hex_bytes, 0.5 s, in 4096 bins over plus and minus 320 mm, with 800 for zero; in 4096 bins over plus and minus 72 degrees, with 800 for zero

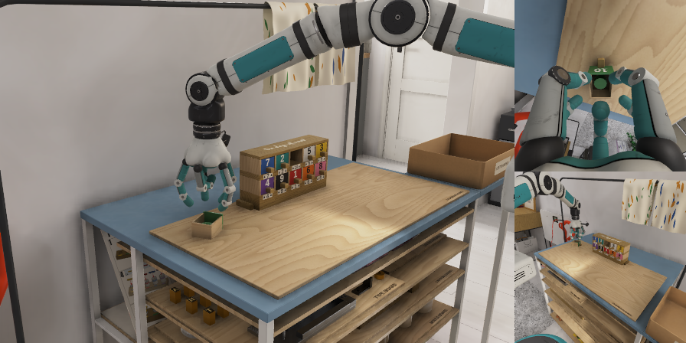R -106 403 1078, 0 100 1, 27 1 -96, 49, tips 0 -35 146, 33 -10 147, 24 33 146, 13 -17 93, -38 -12 147. Base. Camera 487, 0 30 96, 100 -1 0

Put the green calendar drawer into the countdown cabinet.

82D7CF8357B87D17F4B12800800800800800800800800800800800800800800800800800800
